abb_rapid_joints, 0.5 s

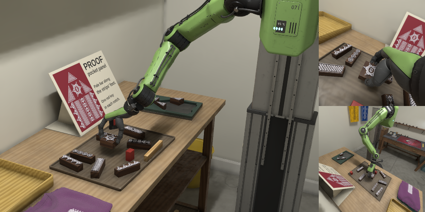R joints -34 51 86 -52 125, 248 -586 76, 23 -5 -97, -3 -100 5, 52, tips 15 13 124, 24 80 125, 7 81 125, -10 41 58. Torso joints 872. Base. Camera 1564 198 854, -84 -37 -39, -42 91 3
MoveAbsJ [-33.6,50.6,85.7,-51.9,125.1], vmax, fine, tool0;
g_MoveTo 52.4;
Set_thumb [14.8,13.1,124.4];
Set_index [23.5,80.4,125.3];
Set_middle [6.6,80.6,125.1];
Set_ring [-9.9,41.4,57.6];
Set_torso [872.5];
Set_base [0.0,0.0,0.0];

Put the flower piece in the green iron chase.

MoveAbsJ [-29.6,47.8,96.6,-54.0,105.0], vmax, fine, tool0;
g_MoveTo 37.9;
Set_thumb [16.0,33.8,121.4];
Set_index [22.5,69.2,124.2];
Set_middle [6.4,70.2,123.0];
Set_ring [-9.9,42.4,55.6];
Set_base [0.1,0.0,0.0];
